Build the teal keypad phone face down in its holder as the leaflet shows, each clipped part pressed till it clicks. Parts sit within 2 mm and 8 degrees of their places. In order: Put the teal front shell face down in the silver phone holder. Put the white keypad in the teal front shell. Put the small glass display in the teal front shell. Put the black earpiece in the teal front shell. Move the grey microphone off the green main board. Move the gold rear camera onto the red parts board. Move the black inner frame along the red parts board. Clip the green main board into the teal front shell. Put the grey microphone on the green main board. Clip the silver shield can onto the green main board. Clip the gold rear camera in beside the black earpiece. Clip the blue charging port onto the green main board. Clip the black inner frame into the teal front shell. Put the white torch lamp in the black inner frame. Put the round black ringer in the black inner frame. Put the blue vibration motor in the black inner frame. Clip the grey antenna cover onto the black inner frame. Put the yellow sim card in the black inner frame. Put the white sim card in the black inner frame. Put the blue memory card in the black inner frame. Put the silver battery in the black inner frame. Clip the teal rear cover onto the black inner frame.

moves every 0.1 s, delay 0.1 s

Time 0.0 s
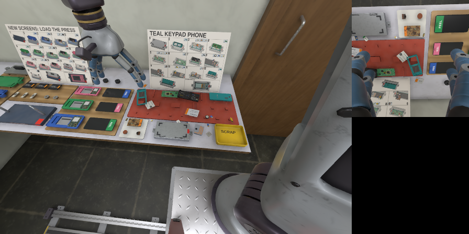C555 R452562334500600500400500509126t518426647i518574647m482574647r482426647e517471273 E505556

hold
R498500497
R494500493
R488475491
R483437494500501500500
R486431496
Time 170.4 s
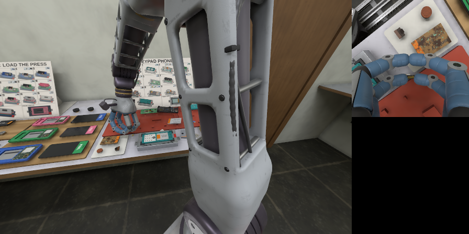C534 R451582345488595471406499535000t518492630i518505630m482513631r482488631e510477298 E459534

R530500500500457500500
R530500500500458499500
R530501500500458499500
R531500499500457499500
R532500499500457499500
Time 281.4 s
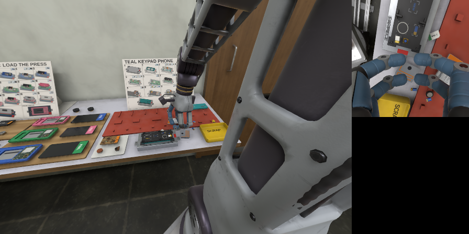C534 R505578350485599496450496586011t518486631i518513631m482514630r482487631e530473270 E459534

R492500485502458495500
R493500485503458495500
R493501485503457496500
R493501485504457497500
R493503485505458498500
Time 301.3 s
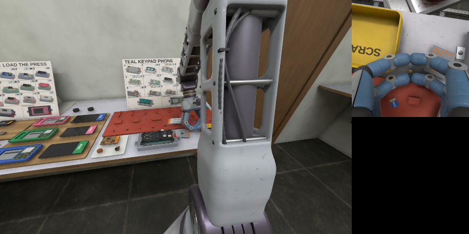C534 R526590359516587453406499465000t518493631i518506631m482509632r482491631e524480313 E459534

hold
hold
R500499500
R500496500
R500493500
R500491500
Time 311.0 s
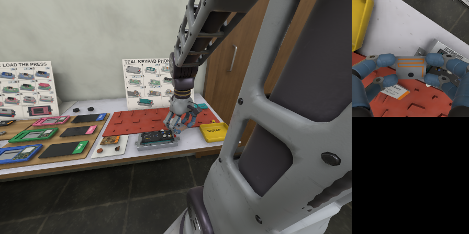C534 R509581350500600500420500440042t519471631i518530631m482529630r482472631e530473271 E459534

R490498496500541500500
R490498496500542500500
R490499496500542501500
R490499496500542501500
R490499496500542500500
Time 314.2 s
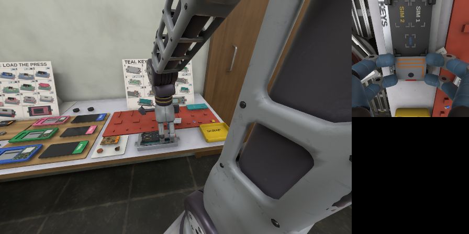C534 R494585344500600500481500598043t519471630i518530630m482529630r482471630e530473273 E459534

hold
R500505500
R500501500t500509498i500488496m500488496r500511497
R500500500t500503499i500496499m500496499r500504499
Rt500500499i500500499m500501500r500500499
Rt500499500i500501500r500499500
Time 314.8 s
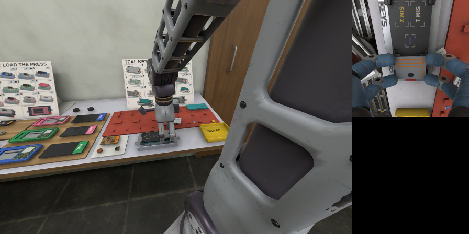C534 R494584344500600499481501598043t519471630i518530630m482529630r482471630e530473272 E459534

Rt500498500
Ri500502500m500502500r500498500
Rt500498501i500503502m500503501r500498501
Rr500498501
Rt500499501m500502501
Rt500499501m500501501r500498501
R500499500t500499502i500501501m500501502r500498502
R500497500
R500495500
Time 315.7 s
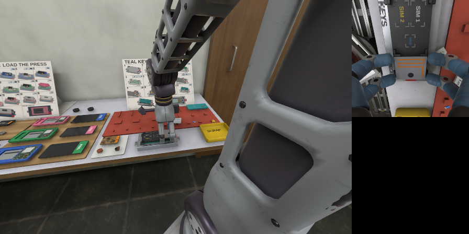C534 R494584344500600499481501598050t519467631i518533632m482533632r482468631e530473273 E459534

hold
hold
hold
R503495502500499500500t500502498i500498498m500498498r500502498
R507491504500497500500t500506498i500494498m500495498r500505498
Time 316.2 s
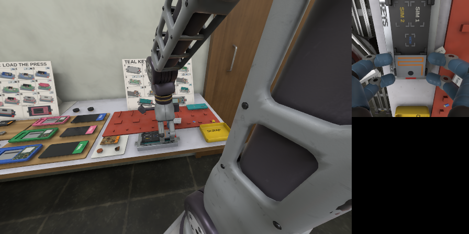C534 R494583344500600499481501598051t519467632i518534633m482533633r482467632e531473272 E459534

R518491512500493499500t500508498i500491498m500492498r500508498
R529495520501487497500t500509499i500489499m500490499r500510499
R541498528502481495500t500507500i500489500m500489500r500511500
R549500532503475494500i500495500m500495500r500505500
R553501535503471494500t500501500i500495500m500495500r500505500
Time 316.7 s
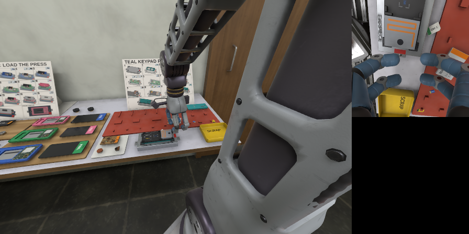C534 R507580353504600502461500592026t519478630i518521631m482521631r482479630e530473272 E459534

R554500536504470494500m500497500
R555500536505469494500t500502500
R555500536506469494500t500504500
R555501536506469495500t500501500i500497499m500497499r500503499
R553503534506471496500t500503498i500493497m500492497r500508497
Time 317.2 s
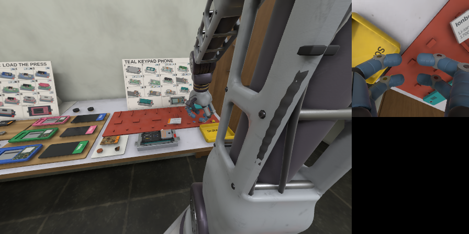C534 R535580371509599513420499560020t519482630i518517630m482518631r482482630e529473280 E459534

R547508530506476496500t500499500i500499500m500499500r500500501
R538514525505482497500t500501501i500502501m500502501r500498501
R524517516504488498500i500504502
R512517508502493499500
R503510502
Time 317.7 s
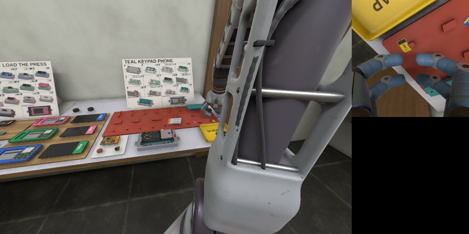C534 R553586384506597523405499530018t519482631i518516630m482516630r482483630e532474291 E459534

Rm500501500
hold
hold
R500502500
R500504500
R501506500
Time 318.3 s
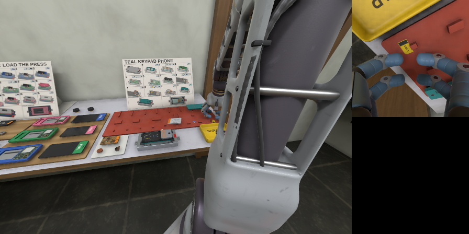C534 R554588384506597523404499529018t519483631i518517631m482517631r482483630e533475293 E459534

R501506499
R501506499
R500506500
R500506500
R500504500
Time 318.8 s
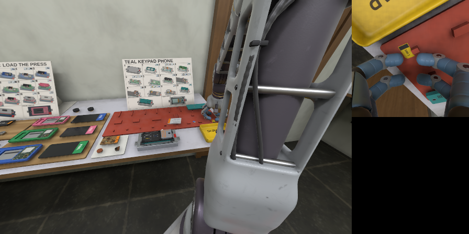C534 R554591384506597523404499529018t519483631i518517631m482517631r482483630e533475295 E459534

hold
Rt500501500i500499500m500499500r500501500
Rt500505500i500495500m500495500r500505500
hold
Rt500499500m500495500r500505500
R499502500501500500500m500495500r500505500
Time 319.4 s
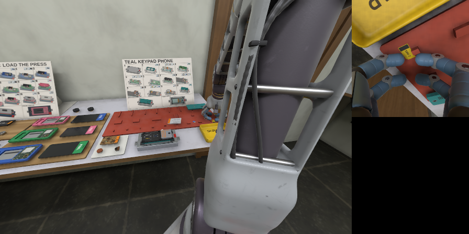C534 R554591384506597523404500529013t519485630i518514630m482514631r482487630e533475295 E459534

Ri500501500m500495500r500505500
Ri500501501m500495500r500505500
Rm500495500r500505500
Rt500501501i500499500m500499499r500501499
Rt500503500i500496499m500497497r500503497
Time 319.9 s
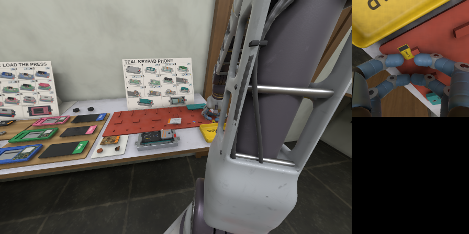C534 R554591384506597524404499529014t519484629i518513630m482507631r482493631e533475295 E459534

Rt500504499i500494498m500495496r500505496
Ri500495498r500504497
Rt500505499i500496499m500494498r500505498
Ri500497499
hold
Rt500505499i500497499r500506497
R499501500
R499499500
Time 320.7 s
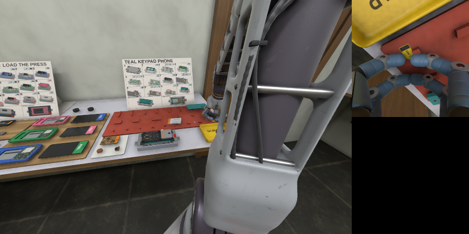C534 R554591384507597524404500528007t519486630i518508628m482506630r482494630e533475295 E459534

R499496500
R499493500
R498492499
R498495500t500505498i500498500m500493497r500507497
R499498500
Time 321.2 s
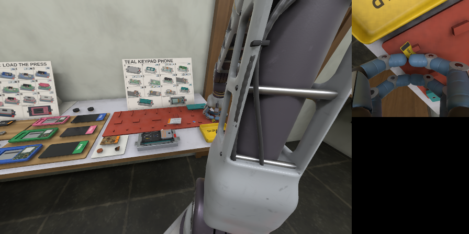C534 R554589384506597524404499529001t519489629i518506628m482506630r482494630e533475294 E459534

Rm500492497r500508497
Rt500502502i500500503m500498500r500502501
Rt500500502i500504503m500504500r500497500
R500499500t500499501i500505501m500504499r500496499
R501498500t500501500i500502500m500501499r500499499
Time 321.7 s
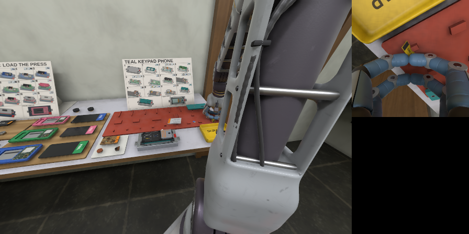C534 R554588384506597524404499529000t519491630i518506630m482507632r482493631e533475293 E459534

Rt500498500i500504500m500503500r500496500
R501498500499500500500t500494500i500506500m500506500r500494500
Rt500492500i500508500m500508500r500492500
hold
hold
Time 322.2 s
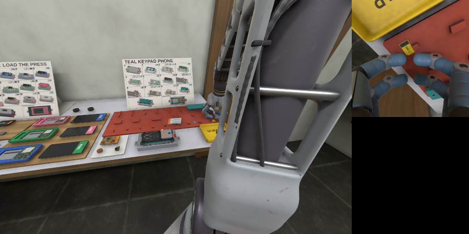C534 R554587384506597523404500529012t519486631i518514630m482514631r482486630e533475293 E459534

hold
Rm500501500r500499500
R500498500
R500492500500501500500
R500485499498506499500
R501481499493520499500
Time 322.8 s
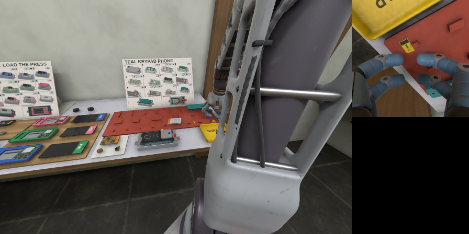C534 R554585384507597523405500530018t519483630i518517630m482517631r482483631e533474292 E459534

R502482498488533499500
R504485496485540500500
R506488493484541501500
R508490491484542504500
R509493489485542506500
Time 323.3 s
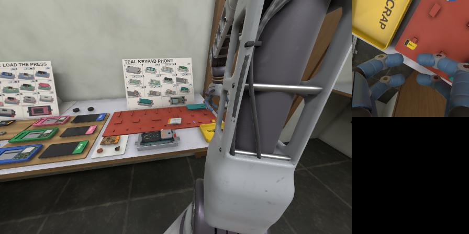C534 R556577381512599494437512577018t519483630i518517630m482517631r482483631e533476299 E459534

R510496487487539507500
R510499487490533507500
R507500492494520505500
hold
hold
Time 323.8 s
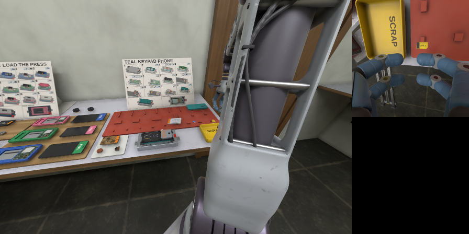C534 R560576375493597476483523596018t519483630i518517630m482517631r482483631e538478307 E459534

R499500500500500500500
Rt500504503i500499503m500499503r500501503
Rt500517508i500496512m500502512r500504512
Rt500534508i500493521m500498520r500507520
Rt500546500i500493520m500492519r500508520
Rt500541491m500490512
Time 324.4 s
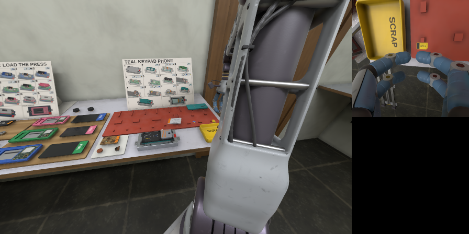C534 R560576375493597475483523596000t519500639i518516644m482520644r482484644e539479308 E459534

hold
Rt499517489i500488499m500495500
Rt498514489i500481498m500496498r500502499
Rt496502497i500474489m500494490r500506491
Rt487489500i500472472m500496474r500504475
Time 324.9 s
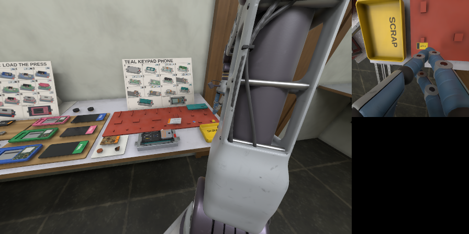C534 R560576375493597475483523596000t518523644i518532657m482510655r482491655e539479308 E459534

Rt485482501i500481457m500500460r500498459
Rt488482501i500487459m500504466r500496464
Rt496491500i500498476m500505478r500495476
Rt497492500i500504491
Rt497496501m500502496
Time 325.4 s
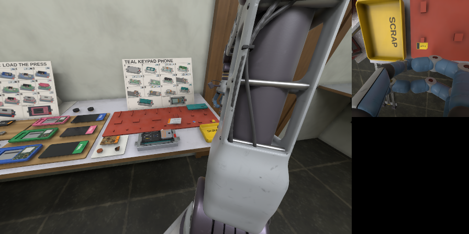C534 R560576375493597476483523596000t503503645i518511613m482509612r482491612e539478308 E459534

Rt498497501i500500497r500499499
R497501499t500501500i500500498r500499499
R491502498
R486510498t500501500i500499499
R484521498t500500501
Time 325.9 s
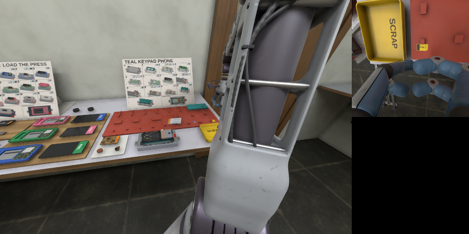C534 R558576375493597475483523596000t501500646i518512609m482511608r482489608e538478307 E459534

R488526499i500499499
R493523499t500500501
R498515499
hold
R501501500
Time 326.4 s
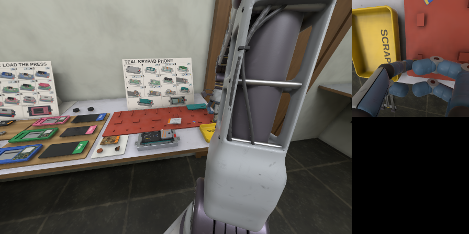C534 R553586374493597475483523596000t500500647i518511608m482511608r482489608e537479310 E459534

hold
hold
hold
R500502500
R500505500
R500505500
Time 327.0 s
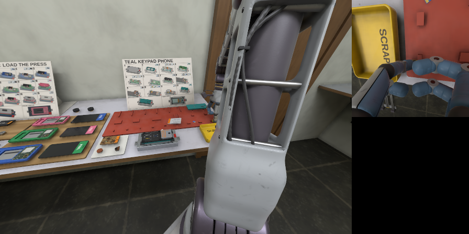C534 R553587374493597476483523596000t500500647i518511608m482511608r482489608e538479310 E459534

hold
hold
R500501503
R500501506
R501502509
R501502509
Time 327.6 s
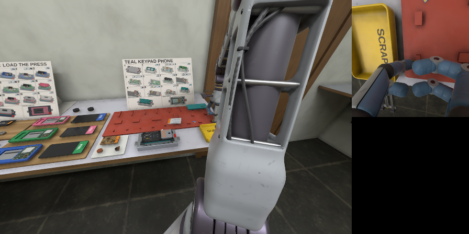C534 R553587375493597475483523596000t500498648i518511608m482511608r482489608e538480312 E459534

R501502510t500504498
R501502509t499506497
Rt500507497
R500501503
R500498500
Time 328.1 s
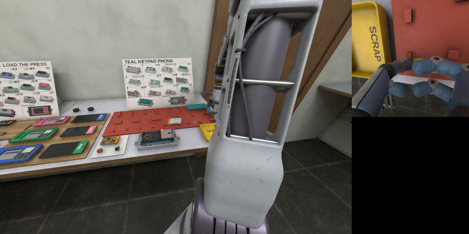C534 R554588379493597475483523596000t500498647i518511608m482511608r482489608e538481315 E459534

R500492499t500504498
R500482499t500500501
R500477500t500498501
R500482500t500497501
hold
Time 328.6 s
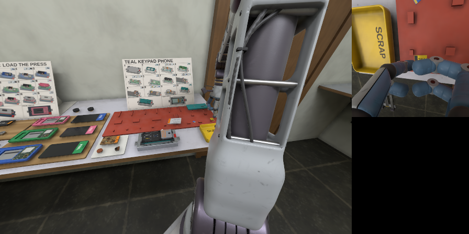C534 R554582379493597476483523596000t500502646i518511608m482511608r482489608e538480312 E459534

hold
hold
Rt501496502i500501504m500501504r500499504
Rt504479507i500509521m500510521r500491521
Rt509455507i500533537m500534537r500467537
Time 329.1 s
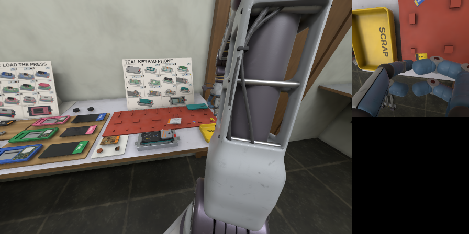C534 R554580379493597476483523596000t501498648i518512611m482511611r482488611e538480311 E459534

Rt513444502i500549533m500550533r500451533
Rt513450494i500551515m500551515r500449515
Ri500532502r500468502
Rt505485495i500515498m500515498r500485498
Rr500495499
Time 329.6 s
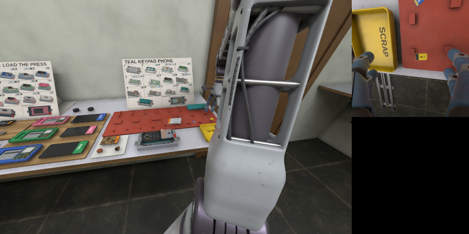C534 R554580379493597475483523596126t517430648i518571647m482571647r482429647e538480311 E459534

hold
R500500500500498500500
R500501499501493501500
R500501498501489501500
R499501498502488501500
R499501499502488501500t500504500i500496500m500496500r500504500
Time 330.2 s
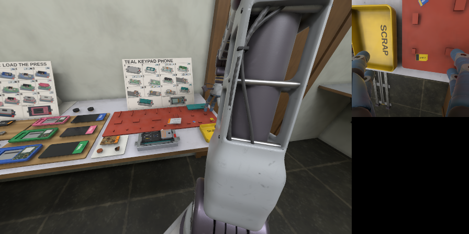C534 R554580378494597476475522594126t518426647i518574647m482574647r482426647e537479311 E459534

R500501499502488501500t500507500i500493500m500493500r500507500
R500502500501488501500t500510500i500490500m500490500r500510500
R500502500501488501500t500510500i500490500m500490500r500510500
R499502500501488501500t500508500i500490500m500490500r500510500
R499501499502488501500t500506500i500490500m500490500r500510500
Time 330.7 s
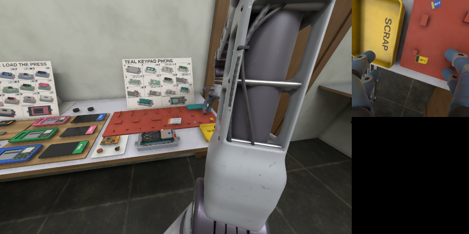C534 R554581378497597477455519587110t518437647i518563647m482563647r482437647e537479310 E459534

R500502499502488501500t500505500i500489500m500489500r500511500
R500502499501489501500t500506500i500489500m500489500r500511500
R500502500501489501500t500507499i500489497m500489498r500511497
R500501500501488502500t500508499i500489492m500489493r500511492
R500501500501488502500t500508499i500489488m500489489r500511488
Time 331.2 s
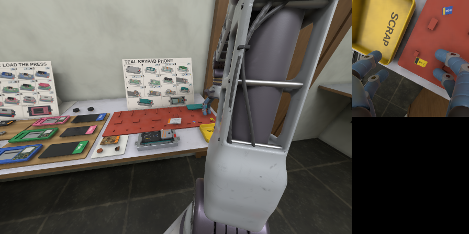C534 R554582378500598480438516577083t518447647i518546646m482547646r482454646e536478308 E459534

R500501499501488501500t500508497i500490487m500490487r500510487
R500502499501488501500t500509493i500490491m500490490r500510491
R500501500501488502500t500509490i500490496m500490495r500510496
R500501500500488502500t500509488i500490499m500490498r500511499
R500501500500488502500t500509491i500489500m500490500r500511500
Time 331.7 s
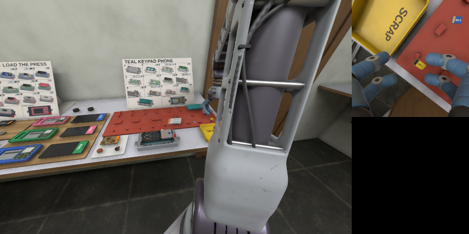C534 R554583378501598481423513562051t518462640i518529631m482529631r482471631e536478307 E459534

R499502500501488502500t500509495i500495500m500489500r500505500
R499502500501488502500t500507499i500495500m500495500r500505500
R500501499501488501500t500506500i500495500m500496500r500504500
R500501500500488501500t500505500i500496500
R500501500500489502500t500507500
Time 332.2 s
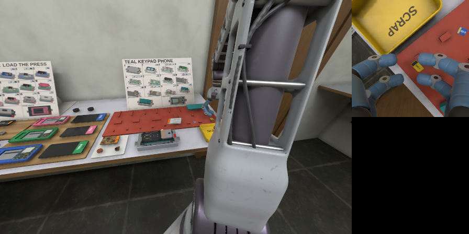C534 R554583377502598483411510545027t518475631i518518631m482517631r482482631e535478307 E459534

R500502500500489502500
R500502499500488502500t500506500
R500502500500488502500t500501499i500497499m500497499r500503499
R500502500500488502500t500502498i500494497m500494497r500506497
R500501500500488502500t500500499i500500499m500500499r500501500
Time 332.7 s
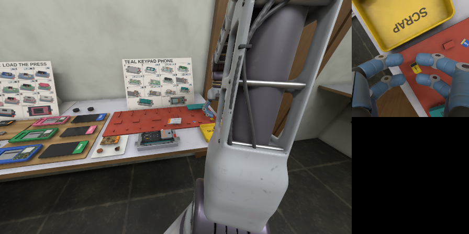C534 R554584377502599483403507525016t518483631i518515631m482516631r482484631e535478307 E459534

R499501500500488501500t500502501i500502501m500502501r500498501
R500502500500488501500t500501501
R500502500500488502500
R500502500500488502500
R500501500500488502500
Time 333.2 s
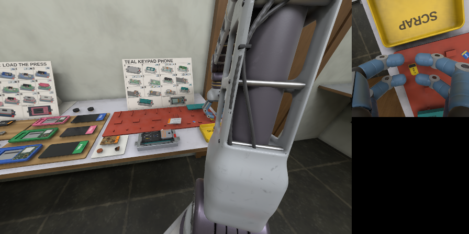C534 R554585377503599484400504504015t518484631i518515631m482515631r482485631e535478307 E459534

R500502500499488502500
R500502500499488502500
R500502500499489501500
R500502499500490501500
R500503500500492501500
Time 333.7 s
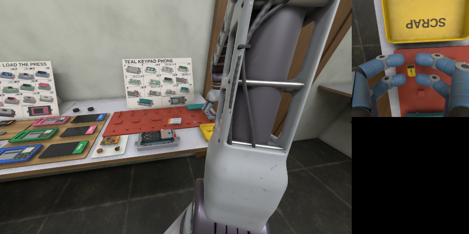C534 R553586377503599483401500484015t518484631i518515631m482515631r482485631e535478307 E459534

R500504500500495501500
R500504500
R500504499
hold
hold
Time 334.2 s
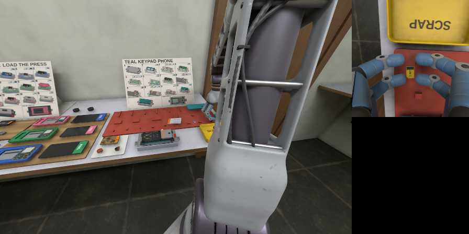C534 R553588377503599483403499476015t518484631i518515631m482515631r482485631e535478308 E459534

hold
R500501500
R500503500
R500505500
R500506500
R500507500
